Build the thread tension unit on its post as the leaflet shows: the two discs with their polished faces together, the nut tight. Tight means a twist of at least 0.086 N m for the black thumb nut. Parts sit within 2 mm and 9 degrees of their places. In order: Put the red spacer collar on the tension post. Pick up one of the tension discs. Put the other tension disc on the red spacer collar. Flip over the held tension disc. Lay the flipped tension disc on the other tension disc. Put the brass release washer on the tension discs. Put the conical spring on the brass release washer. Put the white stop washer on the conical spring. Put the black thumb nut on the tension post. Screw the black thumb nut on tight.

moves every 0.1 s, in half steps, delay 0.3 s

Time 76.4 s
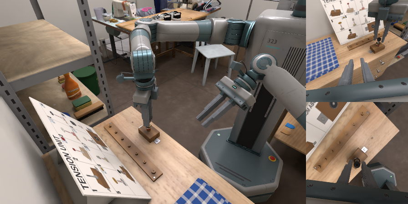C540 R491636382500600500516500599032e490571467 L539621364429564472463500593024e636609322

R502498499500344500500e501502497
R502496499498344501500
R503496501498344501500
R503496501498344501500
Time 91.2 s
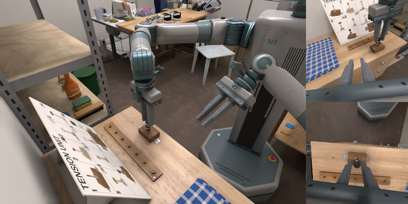C540 R491637382500600500570500428032e490575467 L539621364429564472463500593024e636609322

hold
hold
R503498501500546500480e501492493
R503498501500592500500
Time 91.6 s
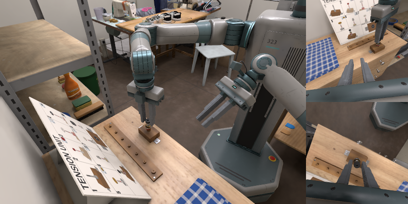C540 R491637382500600500587499451032e490575467 L539621364429564472463500593024e636609322

R503498501500632500500
R503498501500650500500
R503498501500656500500
R503498501502658499500
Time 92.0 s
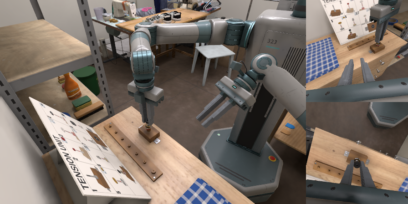C540 R491637382500600499572499431021e490574467 L539621364429564472463500593024e636609322

R503498501502658499500e501498493
R503498501502658499500
R504498500500658500500
R504498500500658500500e501494497
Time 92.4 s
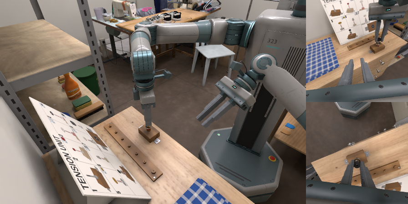C540 R491637382500600500500500400021e490574467 L539621364429564472463500593024e636609322

R503498501500658500500
R503498501500658500500
R503498501500658500500
R503498501500658500500
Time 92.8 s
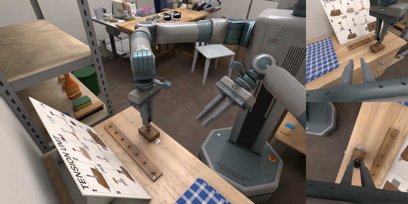C540 R491637382500600500426500433021e490573467 L539621364429564472463500593024e636609322

R503498501500658500500e502492495
R503498501500660500500
R503498501500660500500
R503498501500652500500
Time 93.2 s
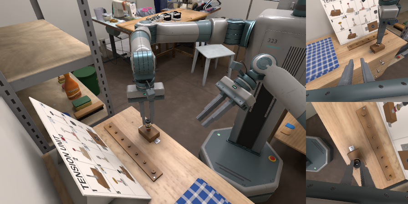C540 R491637382500600500400500499021e490573467 L539621364429564472463500593024e636609322

R503498501500612500500
R503498501500566500500
hold
hold
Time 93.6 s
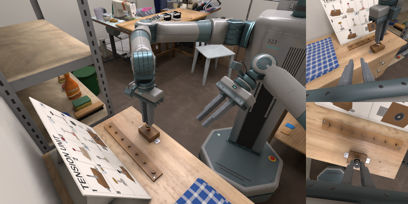C540 R491637382500600500432500573021e490572467 L539621364429564472463500593024e636609322

hold
hold
R503498501500516500500
R503498501500530500500
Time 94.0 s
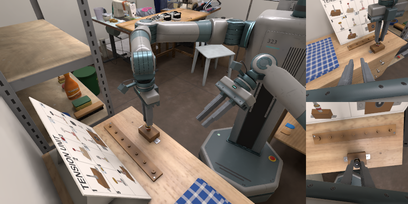C540 R491637382500600500455500589021e490572467 L539621364429564472463500593024e636609322

R503498501500542500500
R503498501500546500500
R503498501500548500500
R503498501500550500500
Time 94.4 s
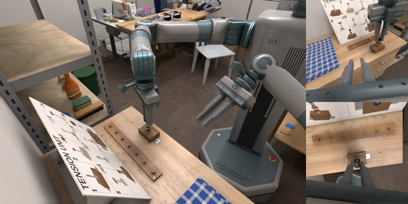C540 R491637382500600500460500592021e490572467 L539621364429564472463500593024e636609322

R503498501498550501500
R503498501498550501500
R503498501498550501500e501492497
R503498501500550500500
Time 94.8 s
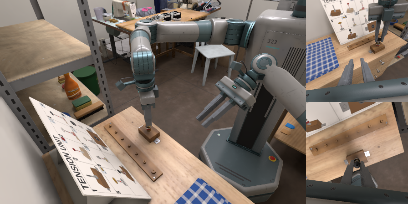C540 R491637382500600500487500599021e490572467 L539621364429564472463500593024e636609322

R503498501500550500500
R503498501500550500500
R503498501500548500500
R503498501500548500500
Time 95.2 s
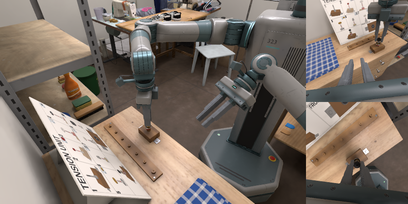C540 R491637382500600500510500599021e490571467 L539621364429564472463500593024e636609322

R503498501500540500500
R503498501500532500500
R503498501500524500500
R503498501500496500500
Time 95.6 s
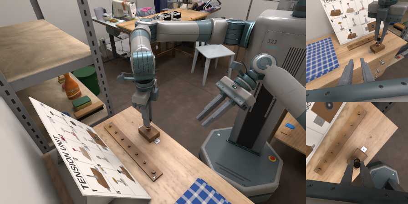C540 R491637382500600500538500593021e490571467 L539621364429564472463500593024e636609322

hold
hold
hold
hold
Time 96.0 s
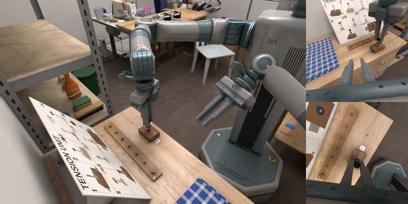C540 R491637382500600500547500588021e490571467 L539621364429564472463500593024e636609322

R503498501500500500529
hold
hold
hold
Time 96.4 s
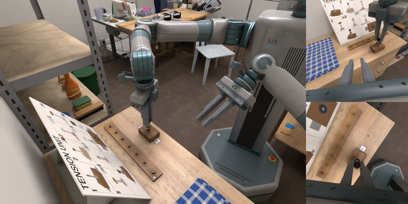C540 R491637382500600500543500590021e490571467 L539621364429564472463500593024e636609322

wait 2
R504494500
R504482500
R505464502
R511434508
R520408517
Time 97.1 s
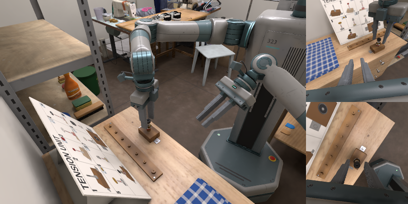C540 R491637382500600500543500590050e490571467 L539621364429564472463500593024e636609322

R536398531
R548402545
R550420546
R542442539
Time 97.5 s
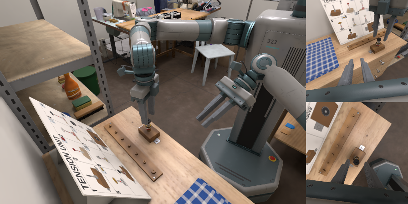C540 R492628383500600500543500590050e491566469 L539621364429564472463500593024e636609322

R528464524
hold
hold
hold
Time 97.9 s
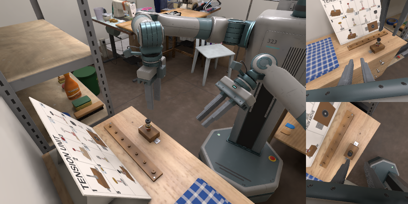C540 R498617389500600500543500590050e491563473 L539621364429564472463500593024e636609322

hold
R499502498500490500484
R494510492500478500500
R486522485500460500500e500508482
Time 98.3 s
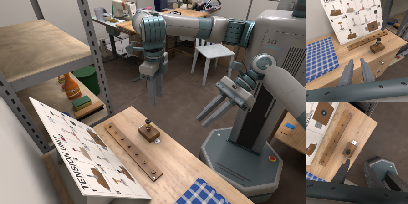C540 R500615390500600500543500590050e491562473 L539621364429564472463500593024e636609322

R478532475500442500500
R471542470500426500500
R467550465498418501500
R465556466499420503500
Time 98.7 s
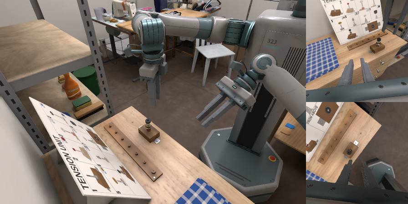C540 R498616389501600500531500595034e491563473 L539621364429564472463500593024e636609322

R471560470499428503500
R481560480499450503500
R490560489
R498554496
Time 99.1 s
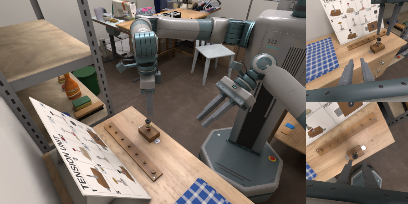C540 R493624384501600500491500600034e491566469 L539621364429564472463500593024e636609322

R500544500500496500500
R503528501
hold
hold
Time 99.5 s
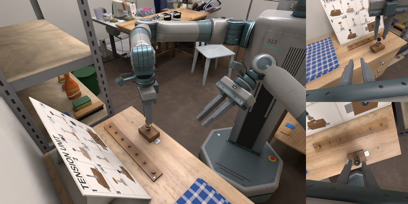C540 R491634382500600500474500597034e490572467 L539621364429564472463500593024e636609322

hold
R503498501
hold
R503498501500500500478
hold
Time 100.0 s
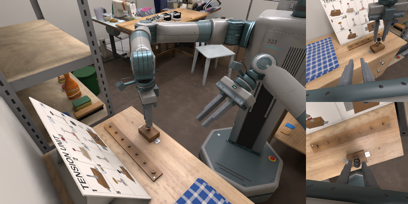C540 R491637382500600500474500597034e490573467 L539621364429564472463500593024e636609322

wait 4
R503498501500510500500
R503498501500520500500
R503498501500530500500
R503498501500498500500
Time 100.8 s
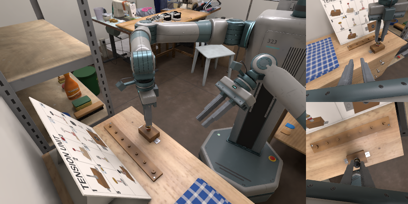C540 R491637382500600500474500597021e490573467 L539621364429564472463500593024e636609322

hold
hold
hold
hold
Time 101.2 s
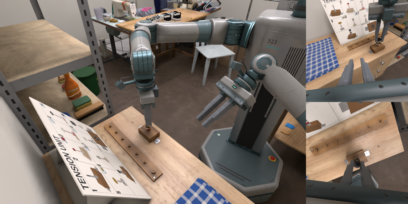C540 R491637382500600500481500598021e490573467 L539621364429564472463500593024e636609322

R503498501500498500529
hold
hold
hold
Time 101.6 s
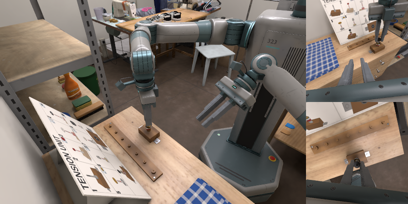C540 R491637382500600500477500597021e490573467 L539621364429564472463500593024e636609322

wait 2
R503494501
R503482501
R505466502
R510438506
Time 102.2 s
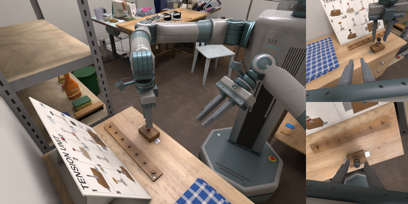C540 R491637382501600500476500597050e490573467 L539621364429564472463500593024e636609322

R519412515
R535398529
R549400545
R550418546
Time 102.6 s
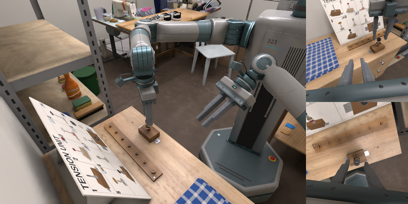C540 R491632382500600500476500597050e490571467 L539621364429564472463500593024e636609322

R543438541
R530462528
hold
hold
